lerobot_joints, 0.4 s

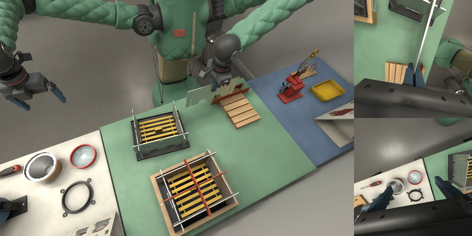R joints 1 110 12 97 112 -99 11, 601 -691 299, 0 0 -100, 0 100 0, 110. L joints 132 21 -115 107 -54 74 -14, 652 -48 226, -1 1 -100, -100 -7 1, 3. Torso joints 453. Camera 1060 -351 810, -46 16 -87, 29 96 2
{"right_j1.pos": 0.6, "right_j2.pos": 110.4, "right_j3.pos": 12.2, "right_j4.pos": 97.1, "right_j5.pos": 111.9, "right_j6.pos": -99.2, "right_j7.pos": 11.0, "right_grip.pos": 100, "left_j1.pos": 131.9, "left_j2.pos": 21.4, "left_j3.pos": -115.0, "left_j4.pos": 107.1, "left_j5.pos": -53.9, "left_j6.pos": 74.2, "left_j7.pos": -14.2, "left_grip.pos": 3, "t1.pos": 452.6}

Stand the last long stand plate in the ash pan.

{"right_j1.pos": 0.7, "right_j2.pos": 110.4, "right_j3.pos": 12.2, "right_j4.pos": 97.2, "right_j5.pos": 111.9, "right_j6.pos": -99.2, "right_j7.pos": 11.1, "right_grip.pos": 100, "left_j1.pos": 131.2, "left_j2.pos": 11.8, "left_j3.pos": -111.1, "left_j4.pos": 100.6, "left_j5.pos": -51.0, "left_j6.pos": 74.6, "left_j7.pos": -12.2, "left_grip.pos": 0, "t1.pos": 452.9}
